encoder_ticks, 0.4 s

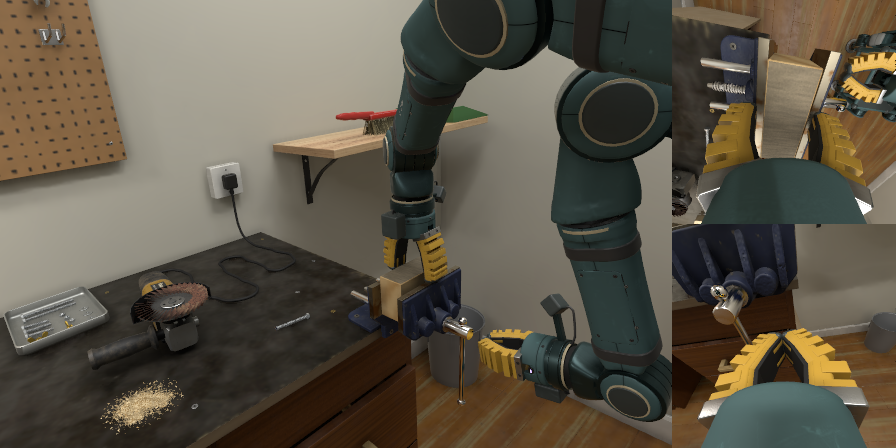R joints -26 90 -20 117 24 -93 9, 528 -65 805, 98 0 -21, 0 -100 0, 0. L joints -10 67 12 69 -37 56 -50, 645 -20 927, 0 -1 -100, -100 0 0, 55. Torso joints 161. Camera 242 464 1225, 73 -60 -32, -65 -75 -9
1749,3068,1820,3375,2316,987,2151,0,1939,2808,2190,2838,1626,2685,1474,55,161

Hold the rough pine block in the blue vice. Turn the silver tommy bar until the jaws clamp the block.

1752,3063,1815,3356,2310,1009,2145,0,1934,2808,2186,2839,1622,2687,1479,15,161
